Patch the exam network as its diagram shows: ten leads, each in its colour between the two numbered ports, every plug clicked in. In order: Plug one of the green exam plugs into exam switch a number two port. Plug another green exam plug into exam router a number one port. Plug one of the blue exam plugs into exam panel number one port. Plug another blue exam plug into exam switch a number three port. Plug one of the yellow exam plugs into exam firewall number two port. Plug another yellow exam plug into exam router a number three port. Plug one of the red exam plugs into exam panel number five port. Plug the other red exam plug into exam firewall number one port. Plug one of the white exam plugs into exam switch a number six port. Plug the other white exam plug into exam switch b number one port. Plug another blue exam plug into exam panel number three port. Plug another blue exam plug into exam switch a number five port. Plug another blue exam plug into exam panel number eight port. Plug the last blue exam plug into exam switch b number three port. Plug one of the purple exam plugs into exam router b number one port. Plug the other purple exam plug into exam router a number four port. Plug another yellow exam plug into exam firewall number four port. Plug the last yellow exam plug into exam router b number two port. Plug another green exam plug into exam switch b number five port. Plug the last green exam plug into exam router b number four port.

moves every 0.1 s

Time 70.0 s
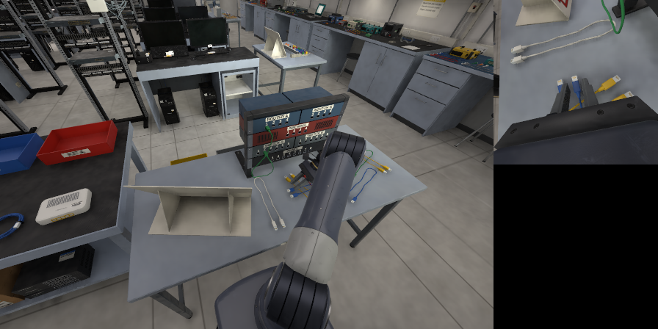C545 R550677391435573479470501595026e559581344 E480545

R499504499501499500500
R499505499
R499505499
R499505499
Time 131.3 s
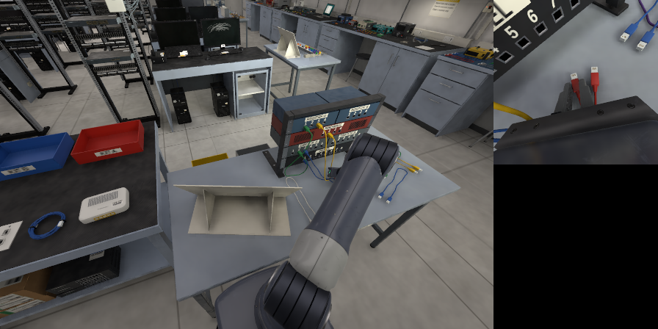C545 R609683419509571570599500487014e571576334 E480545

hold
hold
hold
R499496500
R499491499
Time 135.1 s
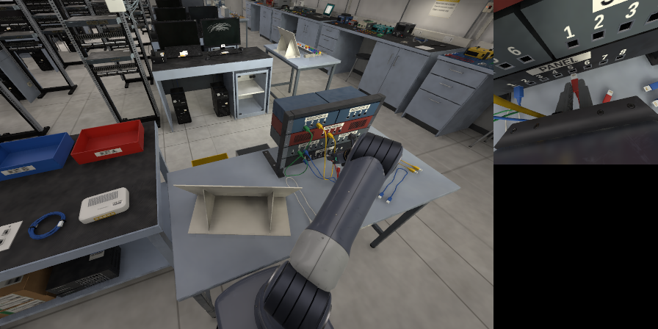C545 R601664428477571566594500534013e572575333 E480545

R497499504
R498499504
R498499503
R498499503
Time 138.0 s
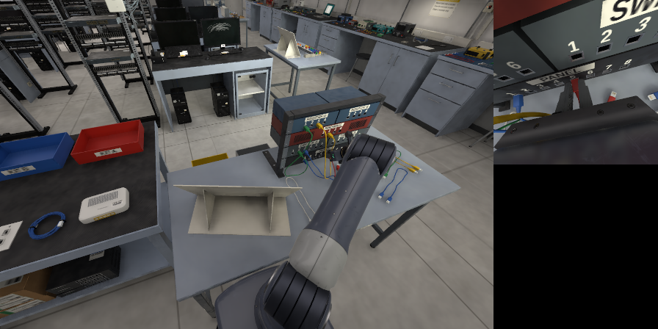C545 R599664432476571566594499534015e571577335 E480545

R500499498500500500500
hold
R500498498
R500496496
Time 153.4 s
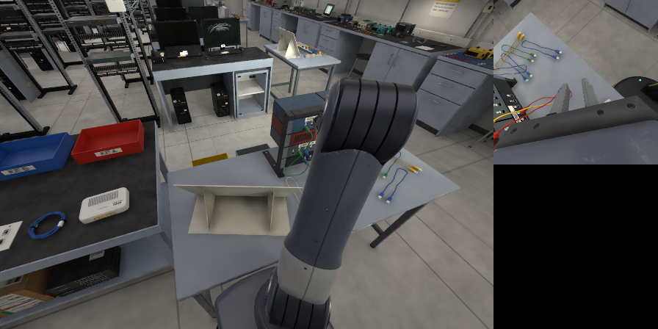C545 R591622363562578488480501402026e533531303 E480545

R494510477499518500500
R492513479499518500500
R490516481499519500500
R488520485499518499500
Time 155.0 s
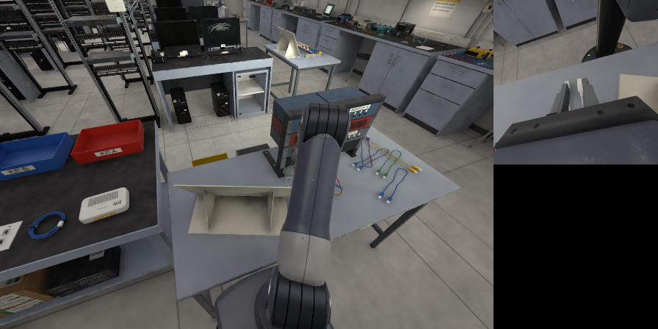C545 R563666348525571434407500464026e537557337 E480545

hold
hold
hold
R501503499
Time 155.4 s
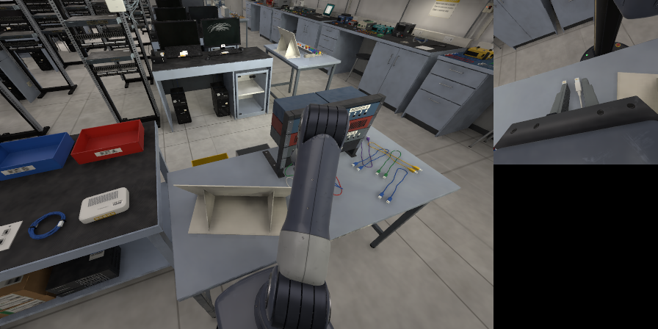C545 R563667348524571433406500466026e538557338 E480545

R501508498500501500500
R502514496500502500500
R503519494500502500500
R503521494500502500500
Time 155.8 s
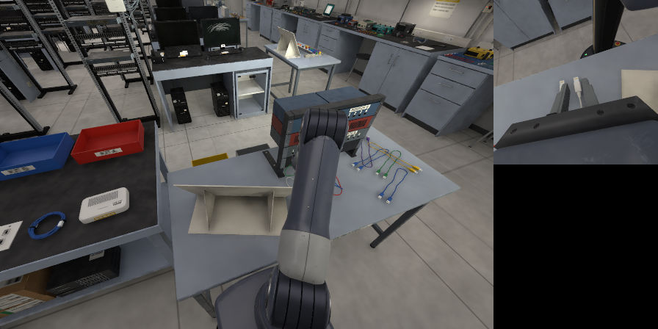C545 R564674346522571433405500469026e540561341 E480545

R502520496
R501516497
R501513497
R501509498
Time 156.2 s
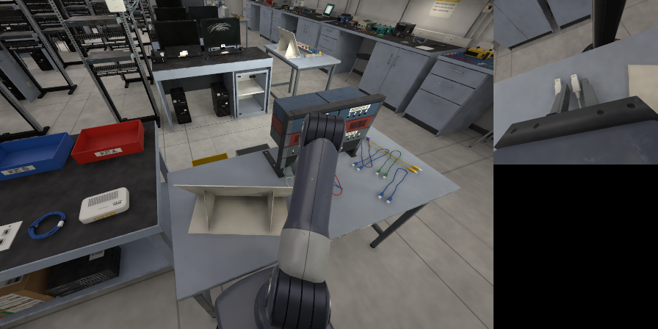C545 R564681345522570432405500470026e541566344 E480545

R500506499
R500502499501501500500
hold
R500499499500500500500
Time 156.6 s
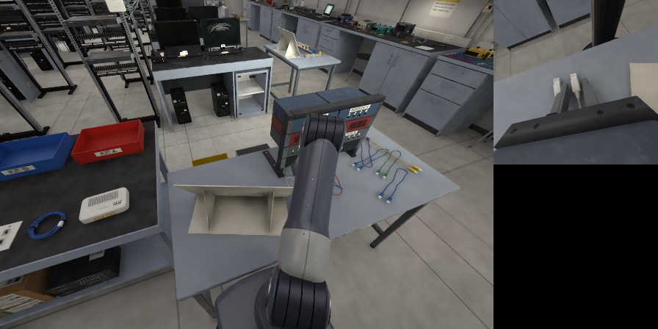C545 R564682345521571433405500470026e542567344 E480545

R500500500500500500474
R500500500
hold
hold
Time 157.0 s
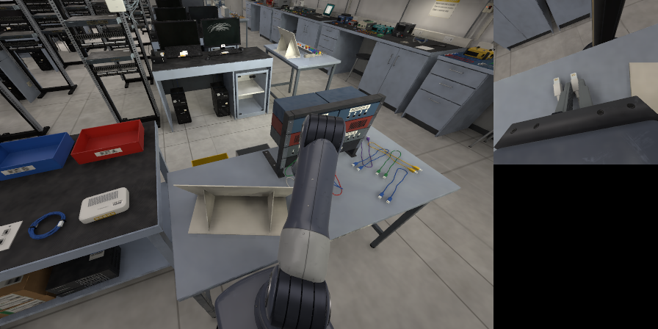C545 R564682345521571433405500470013e542567344 E480545

hold
hold
R500495499
R500491499
R501485500500498500500
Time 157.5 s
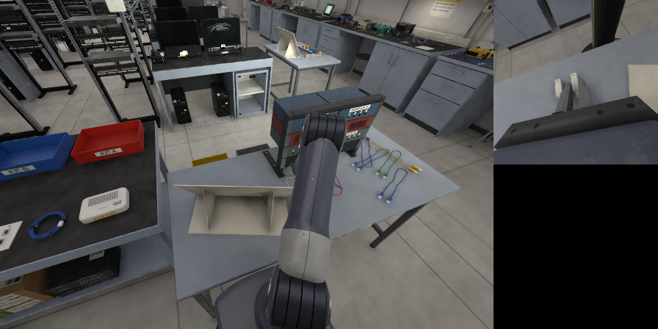C545 R564680345521571433405500470013e541566343 E480545

R503480501500497500500
R506478502501494500500
R509480503501490501500
R512482505501485501500
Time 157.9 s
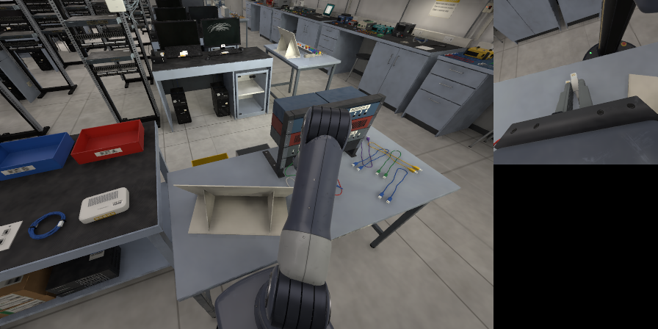C545 R567671347528572437409500459013e540559339 E480545

R514484506502483501500
R515485507503482501500
R516485507503482501500
R515485507502482502500
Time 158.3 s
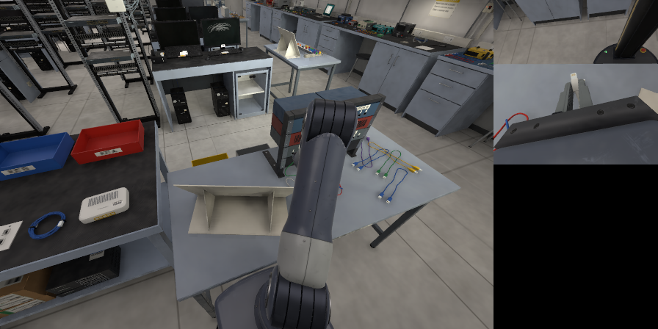C545 R574665350542575449423500436013e538552333 E480545

R515485508502482502500
R515485508502482502500
R515486507502482502500
R515486507502482502500
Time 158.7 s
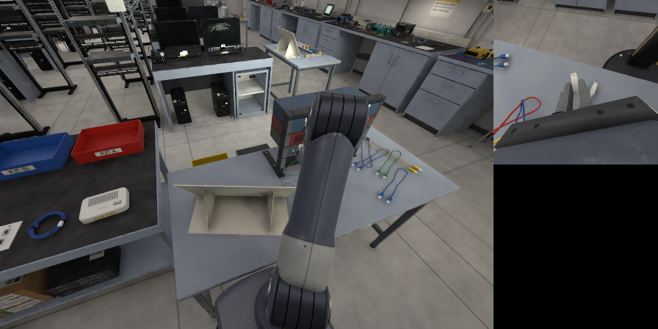C545 R581659354551578464443499418013e537546327 E480545

R514485508502482502500
R514485508501483502500
R514486508501483502500
R514486508501482502500
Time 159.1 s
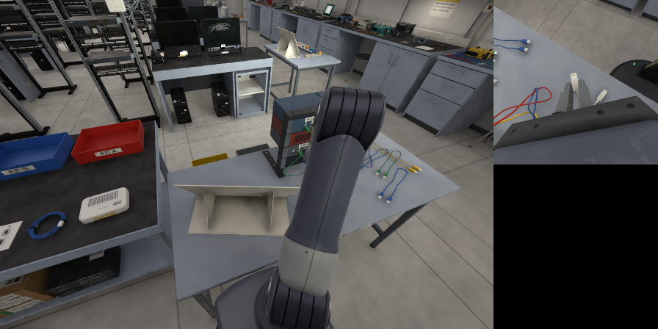C545 R587653358556580480467499406013e538540319 E480545

R513485507501482502500
R513485508501482502500
R513486508501483503500
R513486507501483503500
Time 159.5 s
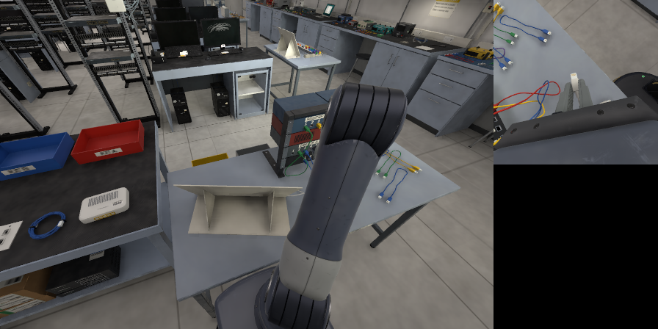C545 R593646361556583496494500400013e538536312 E480545

R512485507501483502500
R512485508500483502500
R512485508500482503500
R511486509500482503500
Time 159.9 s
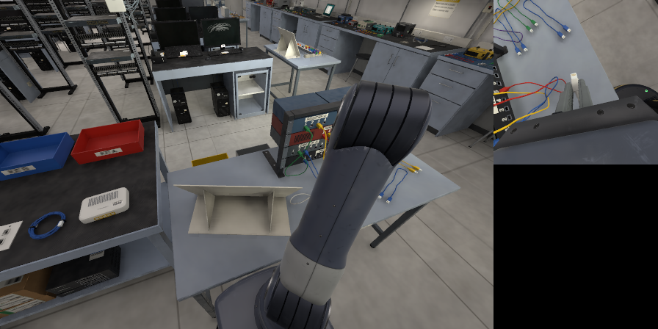C545 R598640365551585511520500402013e539533305 E480545

R509488510500482502500
R507492514500482500500
R504495517500482500500
R501497520500482500500
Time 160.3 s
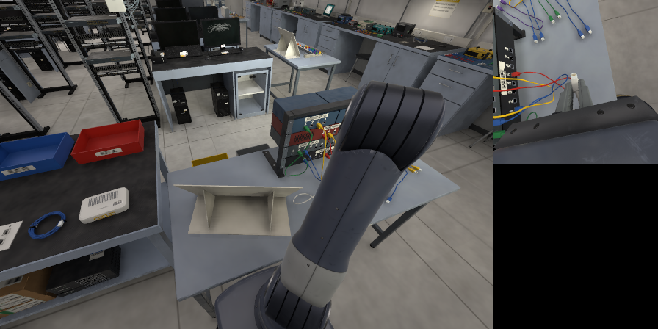C545 R600637372545586524546501411013e541532302 E480545

R500499521500482499500
R500500521501482498500
R499499522501482499500
R499499522501482499500
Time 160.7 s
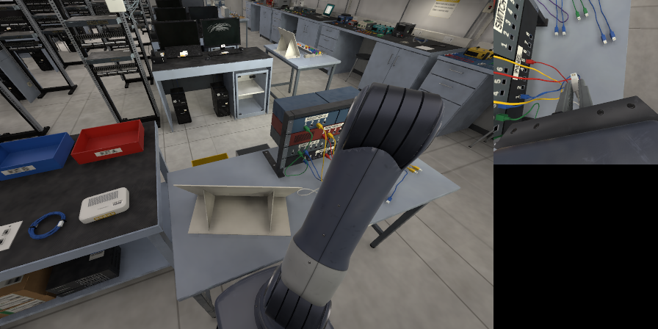C545 R600637381539585536568500427013e543533304 E480545

R499499522501482499500
R498499521501482499500
R498499522501482499500
R498500521501482499500
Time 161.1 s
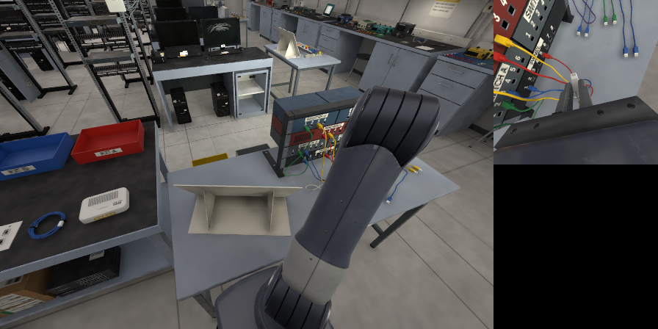C545 R599637391528584546585500448013e546536307 E480545

R498499520501482499500
R498499520502482499500
R498500519502482499500
R497501516503482499500
